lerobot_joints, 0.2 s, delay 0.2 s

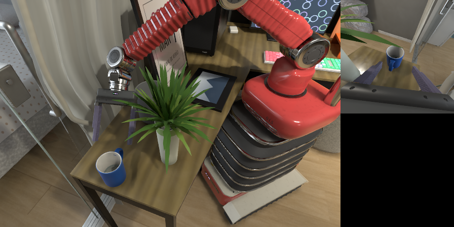R joints 16 51 75 61 56 68, 789 -12 853, 41 63 -66, 85 -53 2, 108. Camera 776 452 1383, -28 -65 -70, -91 41 -2
{"j1.pos": 15.8, "j2.pos": 51.1, "j3.pos": 75.3, "j4.pos": 61.2, "j5.pos": 55.5, "j6.pos": 67.6, "grip.pos": 84}

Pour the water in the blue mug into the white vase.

{"j1.pos": 15.6, "j2.pos": 51.5, "j3.pos": 75.7, "j4.pos": 63.1, "j5.pos": 54.5, "j6.pos": 68.1, "grip.pos": 84}
